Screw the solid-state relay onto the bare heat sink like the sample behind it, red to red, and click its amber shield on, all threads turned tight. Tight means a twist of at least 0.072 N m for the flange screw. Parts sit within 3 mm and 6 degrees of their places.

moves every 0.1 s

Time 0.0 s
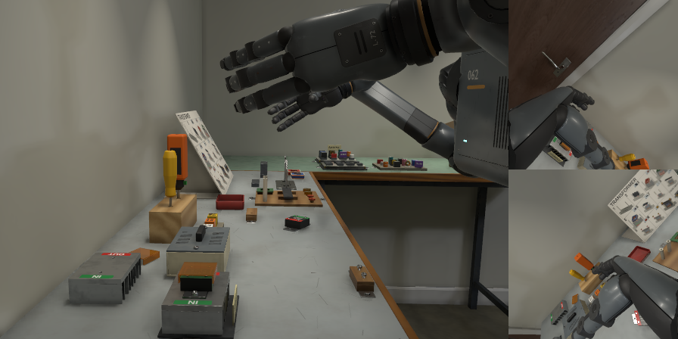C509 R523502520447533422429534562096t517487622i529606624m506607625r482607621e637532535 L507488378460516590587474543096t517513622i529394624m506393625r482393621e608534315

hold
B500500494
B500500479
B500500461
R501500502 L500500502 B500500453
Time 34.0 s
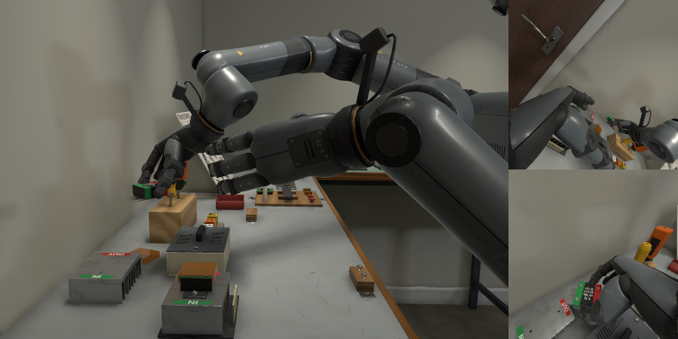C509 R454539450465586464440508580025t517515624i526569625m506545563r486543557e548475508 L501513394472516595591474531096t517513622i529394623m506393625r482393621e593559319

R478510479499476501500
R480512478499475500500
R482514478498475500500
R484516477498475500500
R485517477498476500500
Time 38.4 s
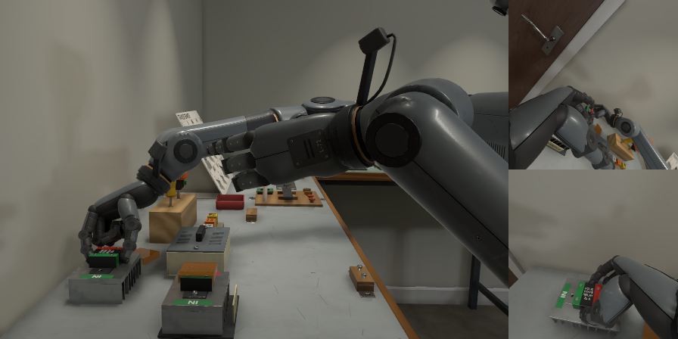C509 R440562429500584446401509514025t517515623i526569625m506545563r486543557e538509502 L501513394473516595591474531076t517513622i529395624m506445602r486444608e593559319

Lm500520464r502529451
Lr500507471
Lm500501494r500500490
Lm500500498r500500496
Rt501509499i499492498 L499500504497498499500t500495502i499510502
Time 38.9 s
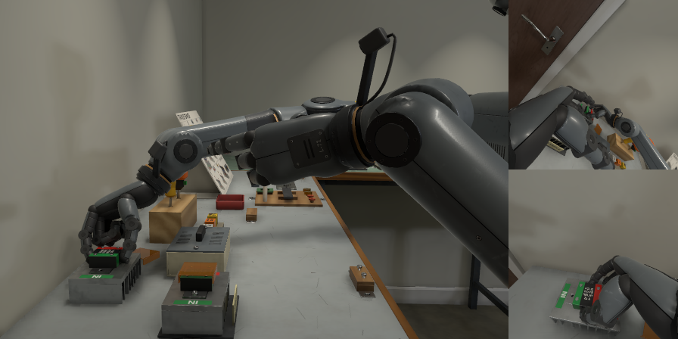C509 R440562429500584446401509514025t517515623i526569625m506545563r486543557e538509502 L501513394472516595591474531071t517513622i529395624m506456575r487460568e593559319

Rt499500500i500499500 L498501509491495496500t500489502i498516500
Rt500499500i500501500 L498501514486492493500i499515498
Rt500498500i500501500 L498502518483490492500t500489500i499512492
Rt501498500i500502500 L499502519482489491500t500490496i499511486
Rt500498500i500503500 L501501517482489489500t500490491i499511487
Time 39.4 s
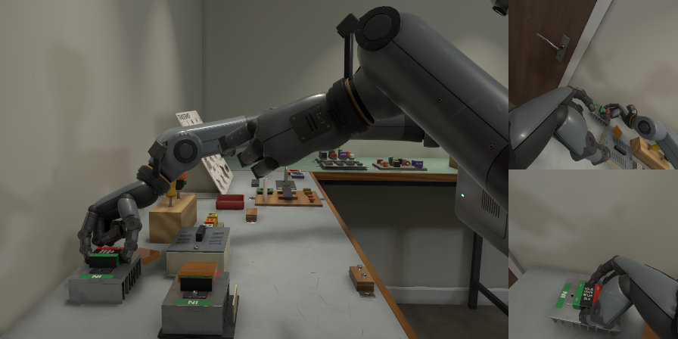C509 R440562429500584447401509514029t517512624i526572625m506545563r486543557e538509502 L500515401463542583582473551044t517498623i527418617m506456575r487460567e577537311

R500497500t500493500i501511500m500499504r500499504 L503500515483489489500t500488485i499510492e452443506
R500490500t500489500i502516500m500498507r500498506 L506499513484489489500t500489487i499510497e450460517
R501482502t500485500i502519500m500498508r500498507 L508499513485489488500t500489492i499511500e448468527
R506477511499504501500t500490500m500500506r500499505 L513499514484489487500t500490497i499511500
R512475521497509501500t500496500m500501505r500500504 L518499515484489486500t500489499i499505500
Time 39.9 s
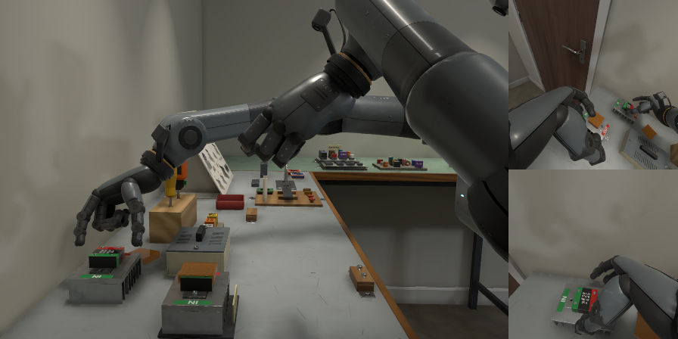C509 R442554432497584446402508518054t517497624i528593625m506543572r487540564e539505505 L504516408461575554560476577017t517479608i526436609m506456575r487460567e550514321

R518475531496513502500r500500503 L521500514485490486500t500490500i500504500e470453531
R522476536496515502500 L523503512487491486500t500493500e490434521
R525476537496516502500t500501500m500500501e526462532 L526505509488489486500t500501499i499506498m500500499r500500499e498431522
R526476537496517502500 L530508508488488484500t500504500i500500499r500500501e499440529
R526477537497517502500 L532513509488488483500t500499500i500499500r500500501e498452532
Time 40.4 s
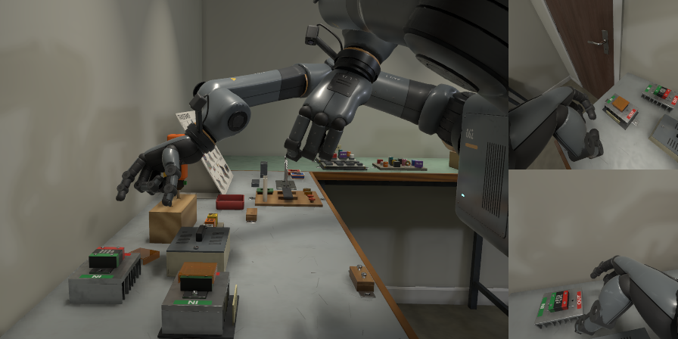C509 R452542449479579443410507543054t517498624i528594625m506544575r487540567e551486523 L517519413474592530538481591009t517473607i525440608m506456575r487460566e542484336

R527478536497517502500 L534518509488487482500e497463533
R528478536497518503500 L535525509489487481500t500496500m500500501e494474534
R529479536497518503500 L535532510490488481500t501494497i500507497m500500499r500500498e492483535
R529479535498518503500 L532538511492489482500t500499500i500499500m500500501r500500499e492488534
R528480536498519504500 L529542511493489483500i500499500e492492534
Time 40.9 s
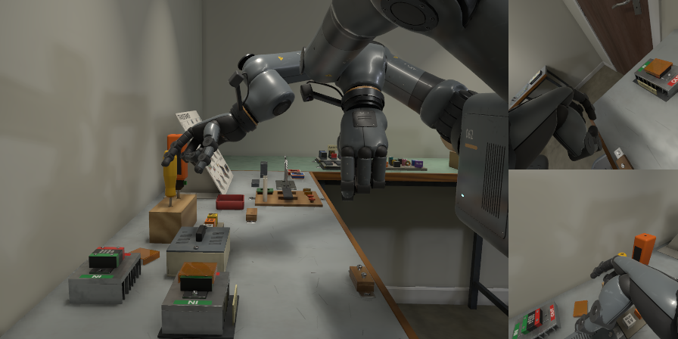C509 R467531470456574449429505570053t517499624i528594625m506544575r487540567e569475536 L536535418502600509510491599003t518468606i525442607m506456574r487460566e539470355

R526481537498520505500 L526544511494489484500m500500501e489501532
R524482539498521504500 L523544510495490485500i500499501e484515528
R518483541499522505500 L518540509497492487500e483522521
R512485542499523505500 L514533507498493490500
R504488543500523505500 L508519503499496494500
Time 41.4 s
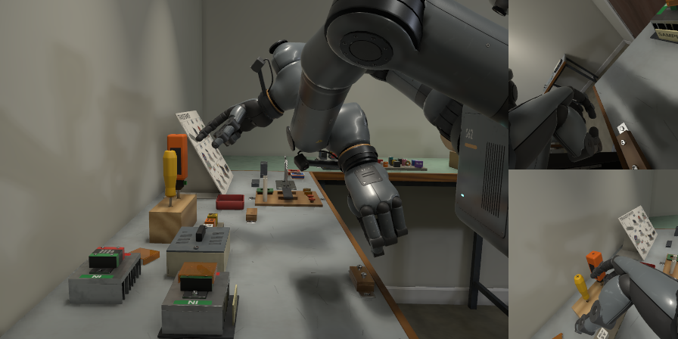C509 R477520495430565471465503594053t517499624i528594625m506544575r487540567e583473543 L549558423527596502490500600006t517470608i525438609m506456575r487460566e531477369

R496490544501522505500 L503506501
R488492545501522505500
R483494544501521505500
R482496537501517504500
R484498528501514504500
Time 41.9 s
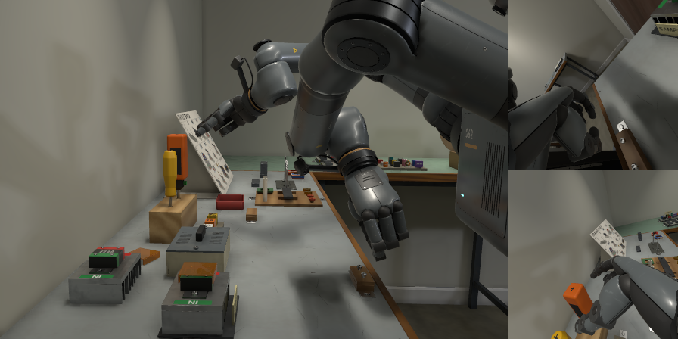C509 R469516518419559500500501600053t517499624i528594625m506544575r487540567e580474542 L549558423528596503490500600006t517470608i525438609m506456575r487460566e531478370

R491498516
hold
hold
hold
R500501499500501500500
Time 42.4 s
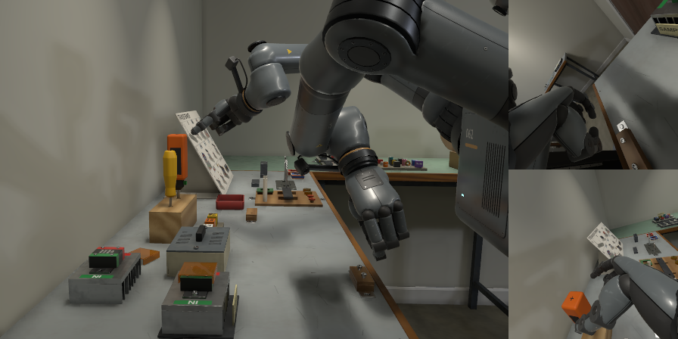C509 R468516521418557503504500600054t517499624i528594625m506544575r487540567e578474542 L549558423528596503490500600006t517470608i525438609m506456575r487460566e531478370

hold
Ri500501500m500500501
R500499500t500497500i500504500m500501512r500499505
Rt500493499i501508499m500512532r500501524
Rt500490499i501509499m500542546r499527549
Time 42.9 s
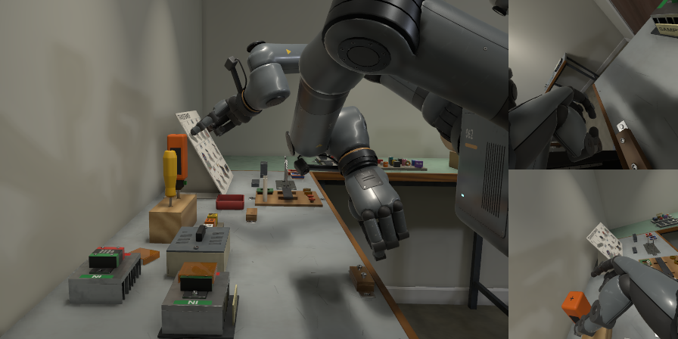C509 R468516521418557504505500600063t517494623i528600625m506548597r487539581e577474541 L549558423528596503490500600006t517470608i525438609m506456575r487460566e531478370

Rt500491498m500555537r496554549
Ri500505499m500546518r495564529
Rm500529502r497538508
Rr498517498
Rr499508498
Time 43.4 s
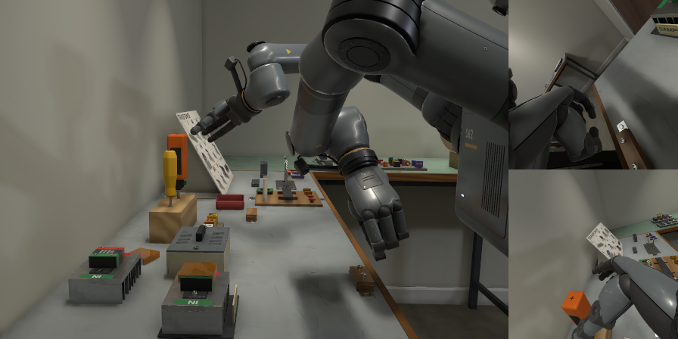C509 R468516521418557504505500600096t517487622i529606623m506604625r483600622e577474541 L549558423528596503490500600006t517470608i525438609m506456575r487460566e531478370

Rm500503500
hold
hold
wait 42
L497506505
L495513511
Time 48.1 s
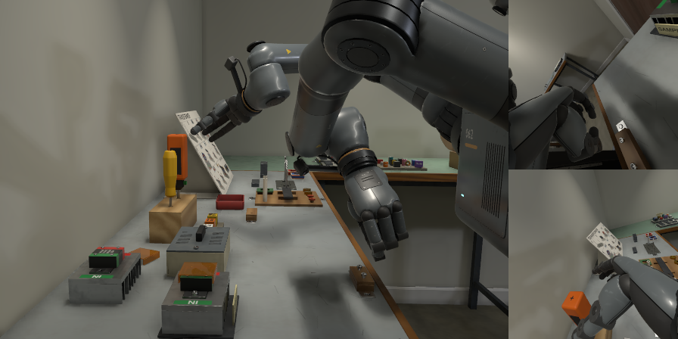C509 R468516521418557504505500600096t517487622i529606623m506608624r482607621e577474541 L549558424528596503490500600006t517470608i525438609m506456575r487460566e530479371

L493519515
L492520516
L495517512
L498513506
L500510501
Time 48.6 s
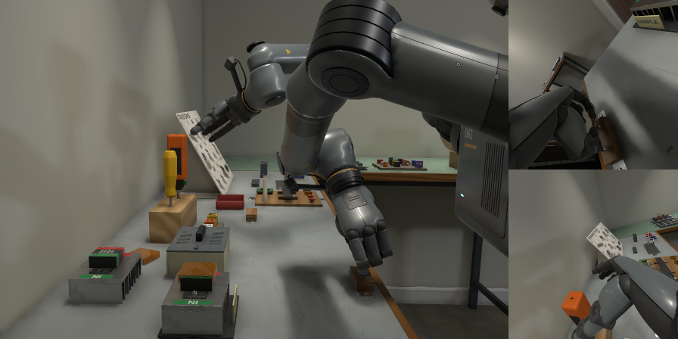C509 R468516521418557504505500600096t517487622i529606623m506608624r482607621e577474541 L546569431528596502491500600006t517470608i525438609m506456575r487460566e528485379

L500507500
L500505500
L500504500
hold
hold
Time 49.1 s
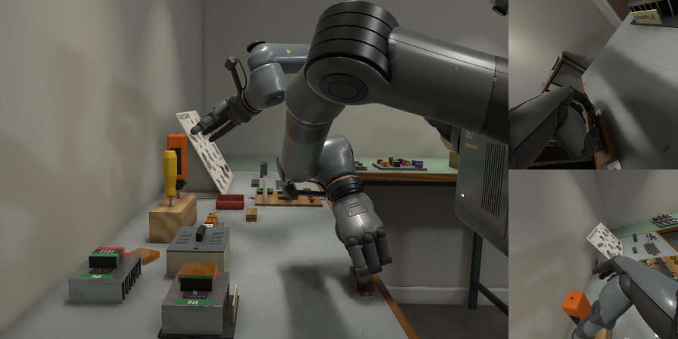C509 R468516521418557504505500600096t517487622i529606623m506608624r482607621e577474541 L546571431527596502490500600006t517470608i525438609m506456575r487460566e527486379

hold
hold
Li500499501
hold
hold
hold
